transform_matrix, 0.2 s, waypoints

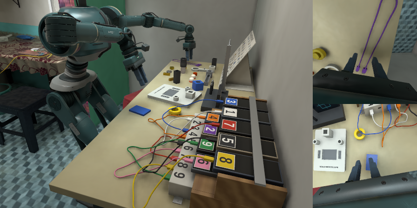R 404 -158 140, 42 0 -91, 1 -100 0, 24. L 452 637 43, 8 -1 -100, 26 97 1, 44. Base. Camera 757 -1032 503, -28 85 -45, 95 32 1
right matrix: 0.907 0.010 0.420 0.404 0.009 -1.000 0.003 -0.158 0.420 0.001 -0.908 0.140; gripper: 0.024
left matrix: -0.962 0.260 0.081 0.452 0.260 0.966 -0.013 0.637 -0.082 0.009 -0.997 0.043; gripper: 0.044
base: 0.000 0.000 0.000

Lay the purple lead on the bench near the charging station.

right matrix: 0.906 0.018 0.422 0.404 0.017 -1.000 0.006 -0.158 0.422 0.001 -0.907 0.140
left matrix: -0.945 0.318 0.081 0.454 0.318 0.948 -0.018 0.646 -0.083 0.009 -0.997 0.025; gripper: 0.043
